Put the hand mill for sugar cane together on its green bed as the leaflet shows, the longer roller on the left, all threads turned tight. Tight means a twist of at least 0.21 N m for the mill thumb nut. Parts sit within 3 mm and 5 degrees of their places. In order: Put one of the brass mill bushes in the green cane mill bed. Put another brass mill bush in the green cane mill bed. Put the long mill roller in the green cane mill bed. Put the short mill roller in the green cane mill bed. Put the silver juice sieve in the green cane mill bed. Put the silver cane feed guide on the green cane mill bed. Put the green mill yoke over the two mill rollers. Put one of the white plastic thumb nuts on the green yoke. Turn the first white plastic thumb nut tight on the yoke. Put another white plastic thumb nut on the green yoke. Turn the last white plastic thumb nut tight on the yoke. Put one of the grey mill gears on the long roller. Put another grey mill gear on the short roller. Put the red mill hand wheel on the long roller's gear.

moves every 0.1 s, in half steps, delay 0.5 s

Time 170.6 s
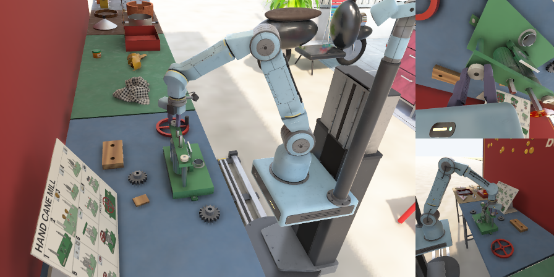C535 R479675521499600499576500436026e551585514

R490500501497612501500
R489500503497612501500
R490500505497614501500
R491500506497618501500
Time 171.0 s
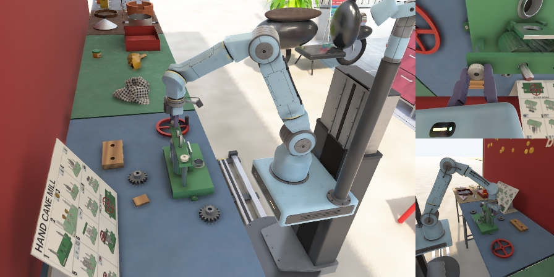C535 R477675520498600500522500403026e550586509

R494500510497616501500
R495502511497618501500e486516463
R500502512498618503500e485518460
R501502513499618502500
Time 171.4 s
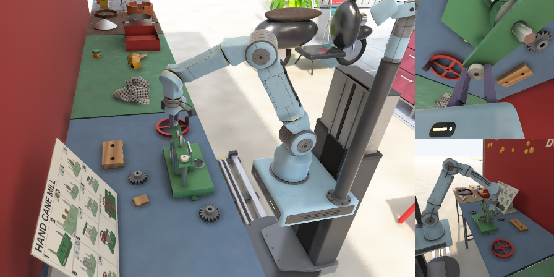C535 R474675521499600501434500425026e547588503

R504502512499618502500
R507502511499618502500
R509502508499616502500
R510502506499616502500
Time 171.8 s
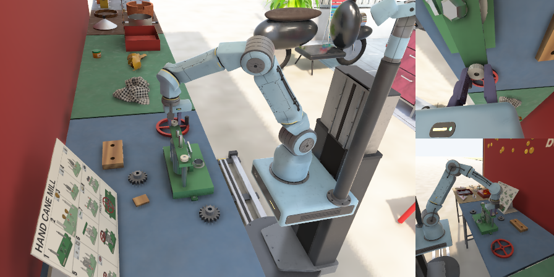C535 R473675524500600502400500502026e543591496

R512502503499616502500
R513502501499616502500
R513502499499618502500
R514502497499616502500
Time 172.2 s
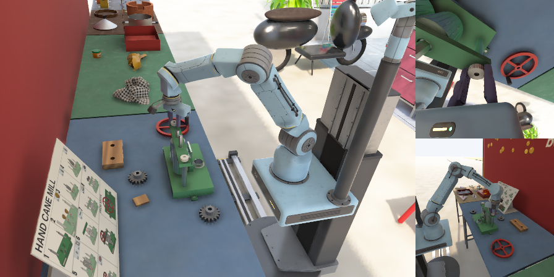C535 R474675526502600501430500572026e540596488

R511502493499618502500
R511502490500616500500
R508500491500598500500
R505500492499572502500
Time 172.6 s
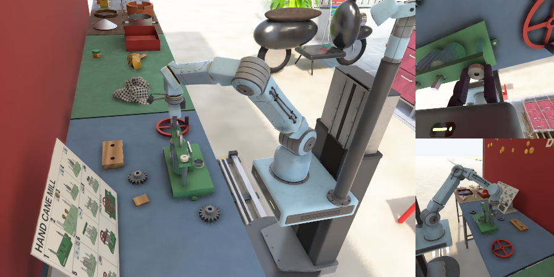C535 R477675527502600500510500599026e537602477

R503500495499540502500
R502500497500516500500
hold
hold
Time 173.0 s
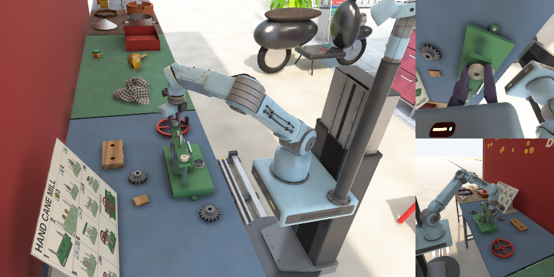C535 R479675526502600499580499560026e533613467

R501500498500498500515
hold
hold
hold
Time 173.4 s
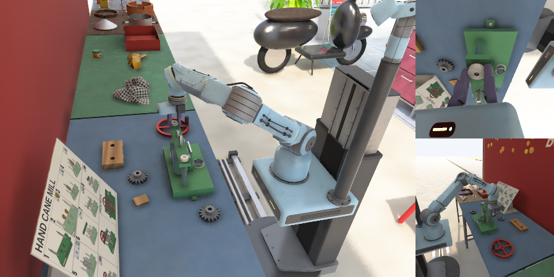C535 R479675525501600499590499543026e532616464

R502500501
R505500503
R507500507500488500500
R504500509500466500500
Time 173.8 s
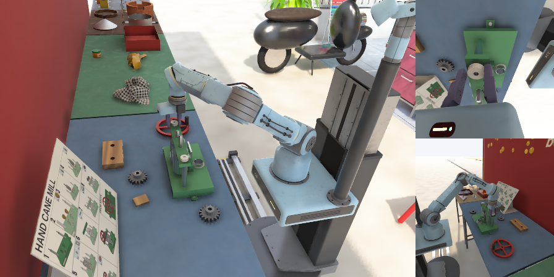C535 R480675525501600499590499543041e532616464

R498500511500440500500
R491500511500412500500
R485500512502392501500
R482500510503382499500
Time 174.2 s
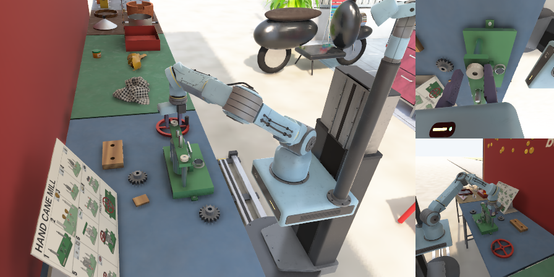C535 R481675526501600499587500550041e532615464

R480500506501382498500
R480500502500382500500
R480498497500384500500
R482498491501384498500
